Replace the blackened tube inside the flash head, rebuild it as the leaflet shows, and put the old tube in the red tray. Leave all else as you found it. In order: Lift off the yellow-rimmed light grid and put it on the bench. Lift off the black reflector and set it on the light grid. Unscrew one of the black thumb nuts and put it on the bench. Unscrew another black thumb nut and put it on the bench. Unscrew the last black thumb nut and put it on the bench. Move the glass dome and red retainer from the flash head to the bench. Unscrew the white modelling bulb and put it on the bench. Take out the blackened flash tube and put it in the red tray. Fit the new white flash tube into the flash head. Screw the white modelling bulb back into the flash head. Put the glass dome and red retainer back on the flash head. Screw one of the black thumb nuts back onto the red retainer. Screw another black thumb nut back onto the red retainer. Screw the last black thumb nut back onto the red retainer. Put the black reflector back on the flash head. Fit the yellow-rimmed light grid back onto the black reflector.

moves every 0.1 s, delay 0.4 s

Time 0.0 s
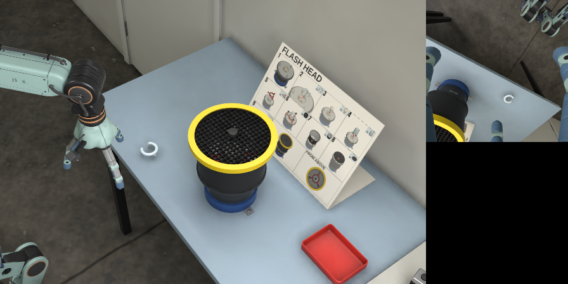C549 R436769470501600500441500581143t500418647i571541647m429541647e349702478

hold
R500498500
R500492500e500492499
R500484500e499483499
R500478500e499479499
R500474501e500480499
R501474501e500480499
R501478500e500480499
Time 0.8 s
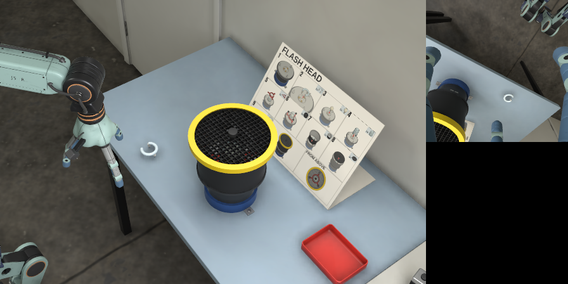C549 R436765470501600501441500581143t500418647i571541647m429541647e349699477

R500480500e500480499
R500479500e499479499
R500480500e500478499
R500480500e500477499
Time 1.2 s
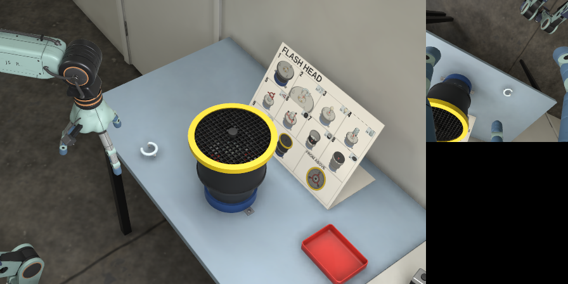C549 R436754470501600501441500581143t500418647i571541647m429541647e349690477

R500483500e500477499
R500490500e500480499
R500499500
hold
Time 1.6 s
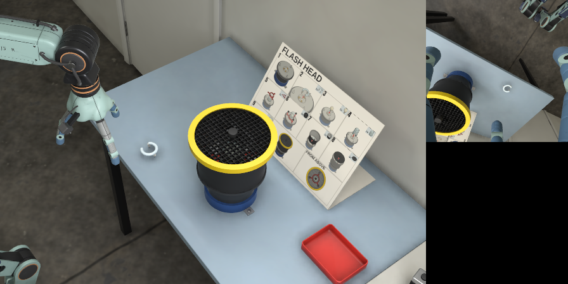C549 R436745470501600501441500581143t500418647i571541647m429541647e349680477

hold
hold
hold
B501499500
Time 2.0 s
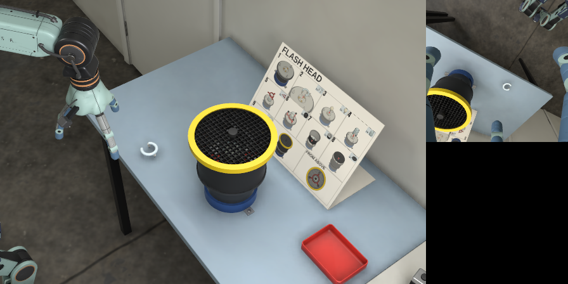C549 R436743470500600500441500581143t500418647i571541647m429541647e350675477

B503496500
B506492500
B509488499
B513484499
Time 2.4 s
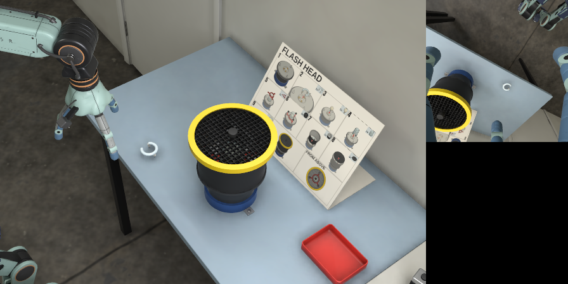C549 R436743470501600500441500581143t500418647i571541647m429541647e350675477

B516480499
B518476498
R501500499 B520472498
B523469498
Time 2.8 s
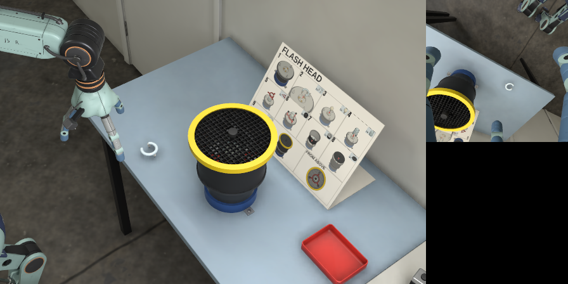C549 R442743468501600500441500581143t500418647i571541647m429541647e355675475

B525467498
B526466498
B527465498
B527464498
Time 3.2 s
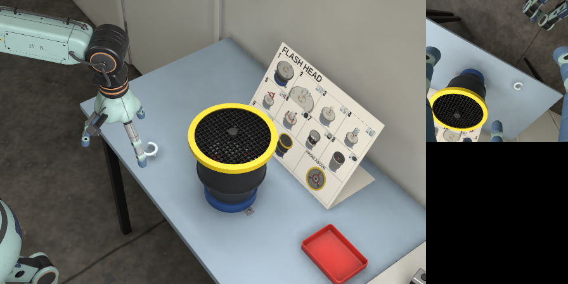C549 R456743463501600500442500581143t500418647i571541647m429541647e370675470

B528463498
B528462498
B529462498
B528464498
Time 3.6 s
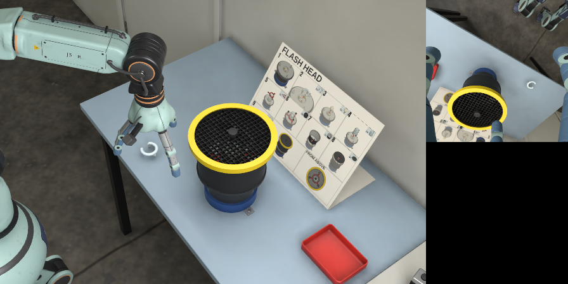C549 R475743457501600500442500582143t500418647i571541647m429541647e388675464

B527465498
B524468498
B522470498
B520472498
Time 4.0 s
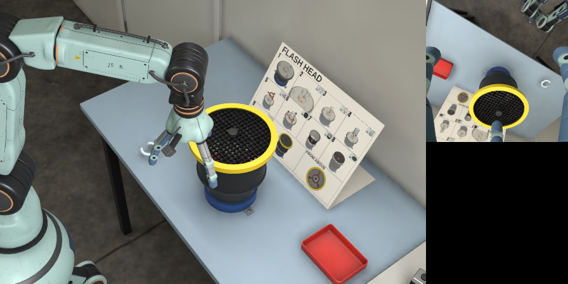C549 R494743450501600501443500582143t500418647i571541647m429541647e408675458

B518476498
B516480499
B513484499
B509488499
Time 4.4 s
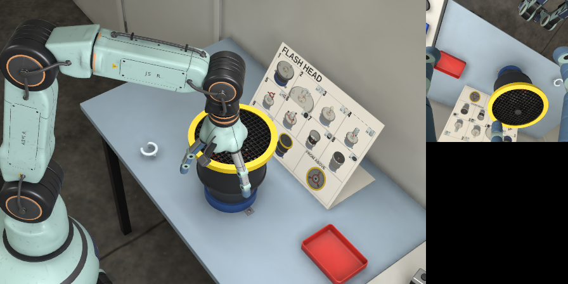C549 R510743444501600500443500582143t500418647i571541647m429541647e424675453

B505492500
B502496500
hold
hold
